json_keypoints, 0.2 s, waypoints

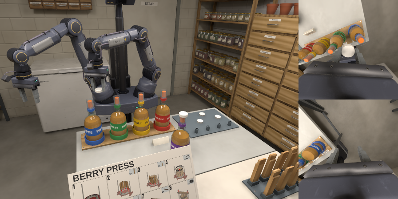R 280 -542 1031, 0 0 -100, -49 -87 0, 60. L 342 -207 1074, 0 1 -100, -45 -89 -1, 41. Base. Camera 1269 -270 1447, -84 32 -43, 34 94 2
{"right": {"points": [280.5, -542.1, 1151.4, 300.0, -507.1, 1031.3, 260.3, -576.9, 1031.4]}, "left": {"points": [342.4, -208.4, 1194.2, 328.4, -234.6, 1074.0, 355.9, -180.1, 1074.4]}, "base": [0.0, 0.0, 0.000]}

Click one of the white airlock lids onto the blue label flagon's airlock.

{"right": {"points": [280.4, -542.1, 1151.3, 299.8, -507.1, 1031.3, 260.1, -576.9, 1031.4]}, "left": {"points": [338.5, -249.6, 1185.3, 325.7, -274.0, 1065.2, 351.2, -224.1, 1065.4]}, "base": [0.0, 0.3, 0.000]}
